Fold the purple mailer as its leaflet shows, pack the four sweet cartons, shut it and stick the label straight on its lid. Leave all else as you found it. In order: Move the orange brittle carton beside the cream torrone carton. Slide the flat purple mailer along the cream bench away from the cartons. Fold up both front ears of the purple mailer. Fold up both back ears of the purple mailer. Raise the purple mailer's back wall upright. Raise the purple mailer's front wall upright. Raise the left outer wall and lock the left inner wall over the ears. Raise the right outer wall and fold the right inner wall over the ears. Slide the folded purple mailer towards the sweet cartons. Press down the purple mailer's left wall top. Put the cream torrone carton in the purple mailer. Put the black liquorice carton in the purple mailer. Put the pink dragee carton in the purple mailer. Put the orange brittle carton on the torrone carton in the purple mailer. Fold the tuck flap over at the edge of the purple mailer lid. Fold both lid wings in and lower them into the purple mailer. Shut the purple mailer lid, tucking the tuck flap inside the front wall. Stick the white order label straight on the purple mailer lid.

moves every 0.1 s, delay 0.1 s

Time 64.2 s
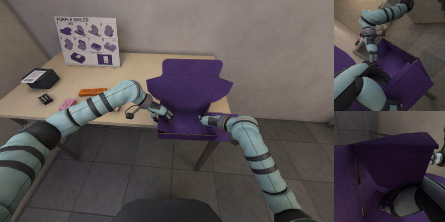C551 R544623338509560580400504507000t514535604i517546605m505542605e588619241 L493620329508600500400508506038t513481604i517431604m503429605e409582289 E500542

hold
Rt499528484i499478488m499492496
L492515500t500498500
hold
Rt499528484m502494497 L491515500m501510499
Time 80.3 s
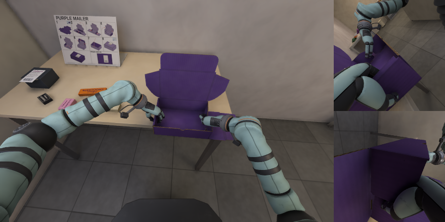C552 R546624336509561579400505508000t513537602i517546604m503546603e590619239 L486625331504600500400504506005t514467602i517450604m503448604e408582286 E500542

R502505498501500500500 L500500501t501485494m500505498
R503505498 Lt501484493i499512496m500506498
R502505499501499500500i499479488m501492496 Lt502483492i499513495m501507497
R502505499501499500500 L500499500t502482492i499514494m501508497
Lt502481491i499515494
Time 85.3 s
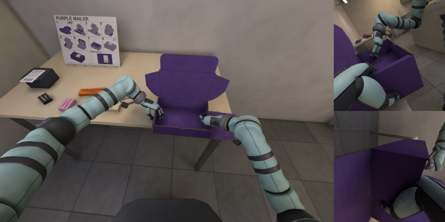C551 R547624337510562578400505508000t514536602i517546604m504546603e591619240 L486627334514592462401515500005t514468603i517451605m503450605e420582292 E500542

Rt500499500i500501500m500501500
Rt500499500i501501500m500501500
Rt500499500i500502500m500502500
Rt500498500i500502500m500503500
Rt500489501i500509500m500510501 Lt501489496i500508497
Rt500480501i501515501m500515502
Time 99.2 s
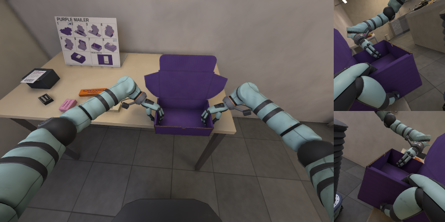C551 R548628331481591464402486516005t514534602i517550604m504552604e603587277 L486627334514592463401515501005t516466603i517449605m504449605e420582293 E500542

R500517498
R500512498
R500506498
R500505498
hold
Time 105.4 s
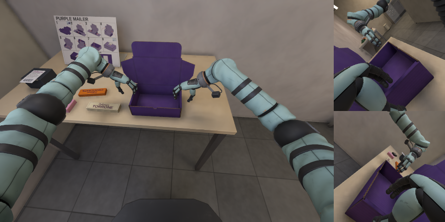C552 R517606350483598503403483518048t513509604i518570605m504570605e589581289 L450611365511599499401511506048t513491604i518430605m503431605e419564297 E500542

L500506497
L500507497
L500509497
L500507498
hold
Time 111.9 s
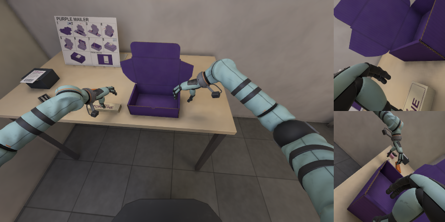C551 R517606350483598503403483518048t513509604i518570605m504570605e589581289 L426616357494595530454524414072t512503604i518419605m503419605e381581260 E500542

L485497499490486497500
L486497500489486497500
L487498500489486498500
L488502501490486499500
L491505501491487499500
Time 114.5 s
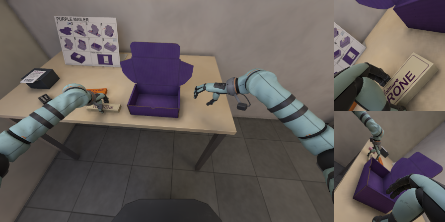C551 R537599342472595514415469543048t513509604i518570605m504570605e611583271 L416630357494600500492500400043t513491605i518435605m503436605e385583266 E500542

Lm500502499
Li500508499m500504499
hold
L501492499
L501479499
L507468499503500498500
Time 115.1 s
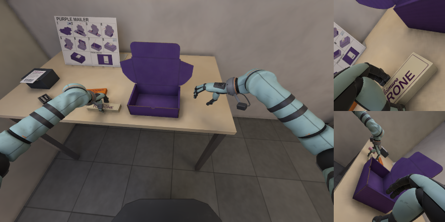C551 R537599342472595514415469543048t513509604i518570605m504570605e611583271 L416629358494600500492500400040t513489605i518436605m503436605e386583266 E500542

L519460498506500496500
L531461498507499495500
L540469498507499496500
R501499499 L546477498506500496500
L549482499504500497500
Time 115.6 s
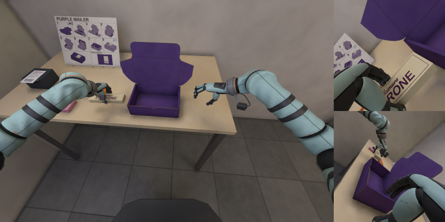C551 R537599342472595514415469543048t513509604i518570605m504570605e611583271 L428611358500599510493510401040t513489605i518436605m503436605e385579269 E500542

L550487498502500499500
L551490498
L552491498499500500500
L552492498497501501500
L552494498496501503500
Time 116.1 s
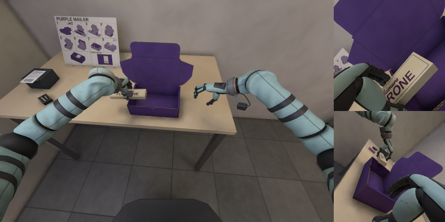C551 R537599342472595514415469543048t513509604i518570605m504570605e611583271 L456605358502599513494514401040t513489605i518436605m503436605e399582280 E500542

L552496498494501504500
L546504498493501504500
L536516498494501504500
L523526498496500503500
L509531498
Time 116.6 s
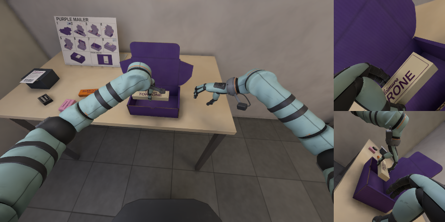C551 R537599342472595514415469543048t513509604i518570605m504570605e610583271 L482608357495600502492502400040t513489605i518436605m503436605e421582292 E500542

L500533498
L498534498
L499528499
L499519499
L499510498
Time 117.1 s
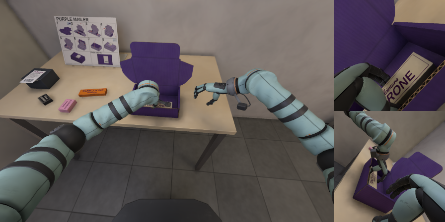C551 R537599342472595514415469543048t513509604i518570605m504570605e611583271 L484626357494600501492500400040t513489605i518436605m503436605e425589289 E500542

L499502499
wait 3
Lt500494500i500504500m500502500
Lt500499500i500499500m500500501
Lt500501500m500499500
Lt500501500i500498500m500498500
Lt500502500i500498500m500497499
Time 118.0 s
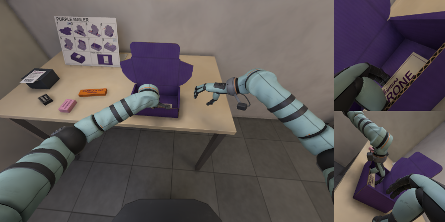C551 R537599342472595514415469543048t513509604i518570605m504570605e611583271 L484629357494600501492500400043t513491605i518435605m503435605e425590288 E500542

Lt500503500i500497500m500497500
Lt500508500i500490500m500492500
Lt500505500i500489500
Lt500503500i500490499
Li500497500
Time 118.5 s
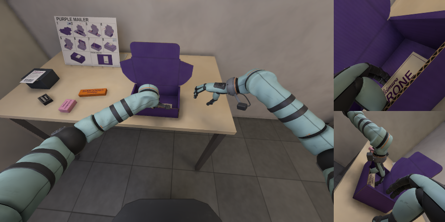C551 R537599342472595514415469543048t513509604i518570605m504570605e611583271 L484629357494600501492500400058t513497605i518425606m503427605e425590288 E500542

L500491498t500499500i500501500e499494504
L500477497i500503500
L499464497
L499456498
L492457498499501500500
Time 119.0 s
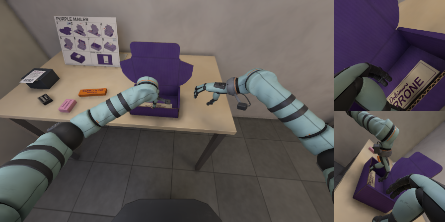C551 R537599342472595514415469543048t513509604i518570605m504570605e611583271 L484618356494600501492501400058t513496605i518425605m503426605e423586290 E500542

L479465497498504500500
L466476497497505500500
L457489496497505500500
L452497495496505500500
L451500495496505500500
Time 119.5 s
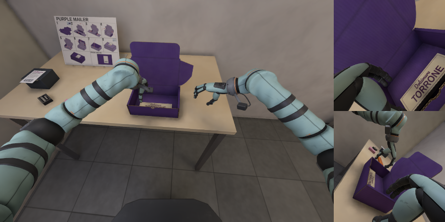C551 R537599342472595514415469543048t513509604i518570605m504570605e611583271 L468605355494600497484496401057t513496605i518426605m503426605e412580289 E500542

L451501496497505500500
L452501496498505500500
L452502495498504500500
L451502495498504500500
L452502495499504500500
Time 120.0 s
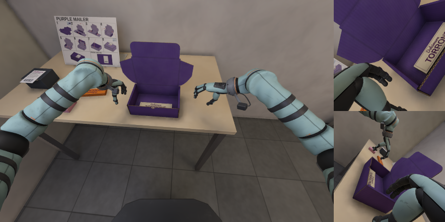C551 R537599342472595514415469543048t513509604i518570605m504570605e611583271 L442607352494600493475492404057t513496605i518426605m503426605e394579278 E500542

L452502495499504500500
L452502496499504501500
L452502496500504501500
L464501496500503500500
L484499497
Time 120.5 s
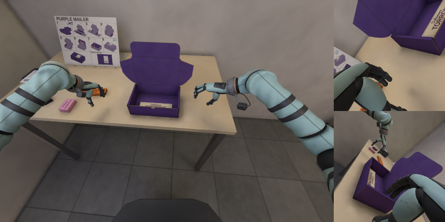C551 R537599342472595514415469543048t513509604i518570605m504570605e611583271 L416609350494599492468490406057t513496605i518426605m503426605e382576266 E500542

L497499499
L501498500500500501500
L501498499
B501504499
B505514494
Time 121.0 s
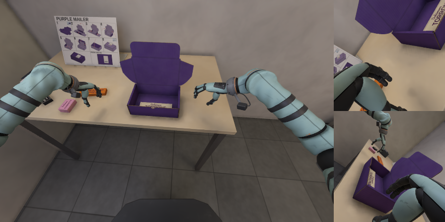C551 R537599342472595514415469543048t513509604i518570605m504570605e611583271 L413609350493599492467490406057t513496605i518426605m503426605e381575265 E500542

B510528488
B514541484
B517549481
L496501500 B518551480
B517547481
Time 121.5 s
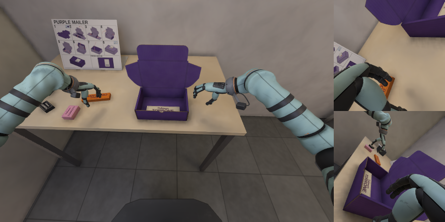C551 R537599342472595514415469543048t513509604i518570605m504570605e613583271 L413609350493599492467490406057t513496605i518426605m503426605e383575263 E500542

B514538485
B509526489
B504512495
hold
hold
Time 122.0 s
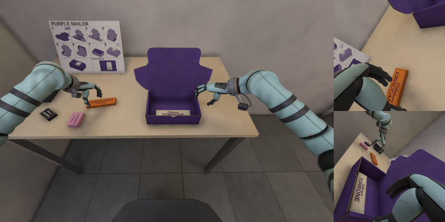C552 R538599342473595514415469543048t513509604i518570605m504570605e613583270 L415609349493599492467490406057t513496605i518426605m503426605e382575264 E500542

hold
hold
hold
hold
hold
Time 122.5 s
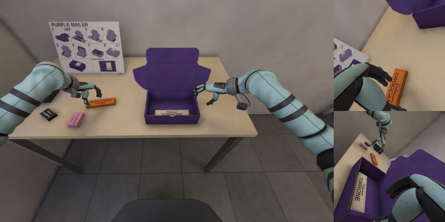C551 R537599342472595514415469543048t513509604i518570605m504570605e611583271 L414609350493599492467490406057t513496605i518426605m503426605e381575265 E500542

hold
L480499497501502500500t500506500i500494500m500494500
L458501496501504500500t500507500i500493500m500493500
L450502494501504500500
L450502494502504501500
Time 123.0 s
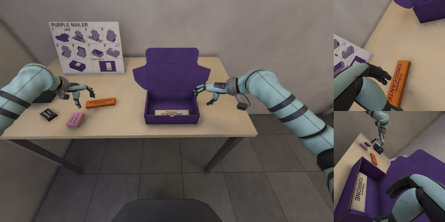C551 R537599342472595514415469543048t513509604i518570605m504570605e611583271 L402609349493599493463491407068t513501605i518420605m503420605e378574262 E500542

L451502495502504502500
L452501495503504502500
L453501495503504502500
L452501495504503502500
L452502494504503502500
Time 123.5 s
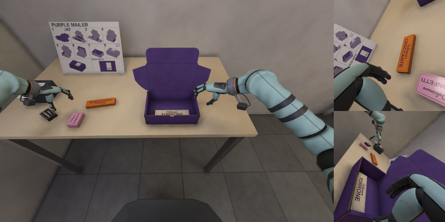C551 R537599342472595514415469543048t513509604i518570605m504570605e611583271 L374611347491600498456494410071t513503605i518419605m503419605e375573256 E500542

L452503494504504503500
L454506495505505503500
L459510496505505503500
L476507497503504503500
hold
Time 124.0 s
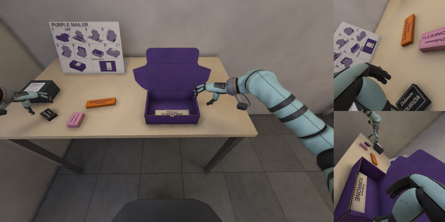C551 R537599342472595514415469543048t513509604i518570605m504570605e611583271 L350616344488599508449500414071t513503605i518419605m503419605e376573258 E500542

hold
L502498499
R503497497 L501500499t500498500i500504500m500503500
R516491491501501502500 L501508499t500496500i500506500m500505500
R531485483502502503500 L501516498
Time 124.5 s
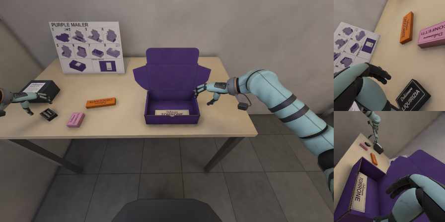C551 R538598341472595514415469543048t513509604i518570605m504570605e612583271 L349617344486599508448500414069t513502605i518421605m503420605e377573259 E500542

R538483479502503504500 L501518497t500497500i500506500m500505500
R536483480502503504500 L501517498t500497500i500506500m500505500
R522489488 L501516499t500497500i500506500m500505500
L500515500t500497500i500506500m500505500
R500499500500500500500 L500509500t500497500i500505500m500505500
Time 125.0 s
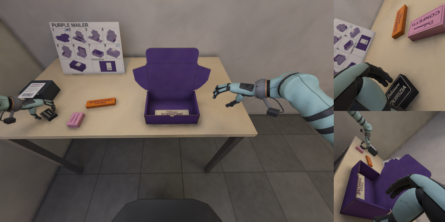C551 R553591334467593518419463545048t513509604i518570605m504570605e622579257 L348627344486599508448500414055t513497605i518430605m503428605e379577262 E500542

L500502499t500497500i500505500m500505500
Lt500497500i500505500m500505500
Lt500497500i500505500m500505500
Lt500497500i500505500m500505500
Lt500496500i500505500m500505500
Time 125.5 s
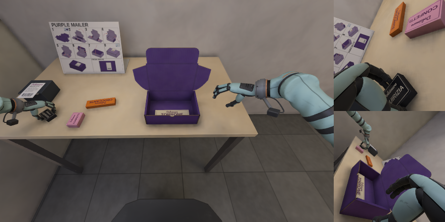C551 R553591334468593518419463545048t513509604i518570605m504570605e623579257 L348629344486599508448500414044t513493605i518437605m503435605e380578262 E500542

Lt500501500i500499500m500505500
L501498499m500503500
Lt500496500i500503500m500500499
Lt500490499i499506499m500501499
Lt500486499i499508499m500502499
Lt500488499
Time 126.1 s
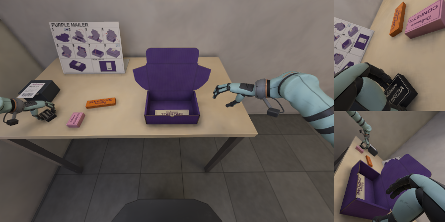C551 R553591334468593518419463545048t513509604i518570605m504570605e623579257 L349629344486599508448500414041t513492605i518439605m503438605e380578262 E500542

Lt501488499i500509498m500506499
L502491499
L503479499501501500500
L514474500501504500500
L533476501501509500500
L546482502501512500500
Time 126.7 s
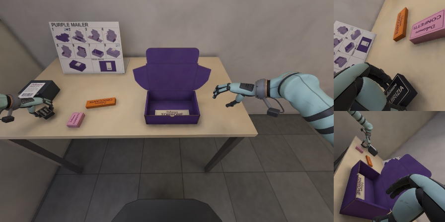C551 R553591334468593518419463545048t513509604i518570605m504570605e623579256 L351623345486599509446500416040t513492605i518440605m503439605e378577259 E500542

L552487503501512499500
L553491504501511499500
L553493504501511499500
L553492503501511499500
L553492503500510499500
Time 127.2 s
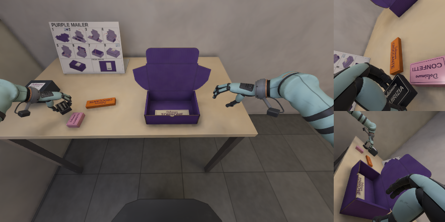C551 R553591334468593518419463546048t513509604i518570605m504570605e623579257 L378616347489598513430501429040t513492605i518440605m503439605e377580255 E500542

L553493503500510499500
L553493503501510500500
L553492503501510500500
L553492504500510499500
L552492504500510499500
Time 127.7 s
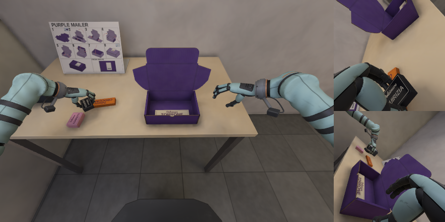C551 R553591334468593518419463546048t513509604i518570605m504570605e623579257 L407613350491598516418501443040t513492605i518440605m503439605e381582260 E500542

L552492503500510500500
L551492503500510500500t499488499m501504499
L551491504500509500500
L551491504500509500500e526503525
L552491504500510499500
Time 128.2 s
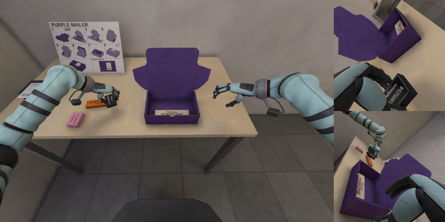C551 R553591334468593518419463546048t513509604i518570605m504570605e622579256 L436610352493598517409501459040t512492605i518440605m504439605e390582272 E500542

L551491504500509500500
L551491505500509500500
L551491505500509500500
L551492505500509500500
L550493505500510500500
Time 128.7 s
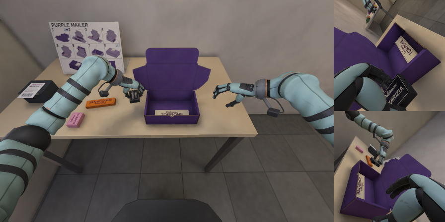C551 R553591334468593518419463546048t513509604i518570605m504570605e622579256 L461606355496598517403500475040t512492604i518440605m504439605e406581286 E500542

L550494506499510500500
L546501506499510500500t502488499
L539511505500510500500
L526522503500508499500
L510530501
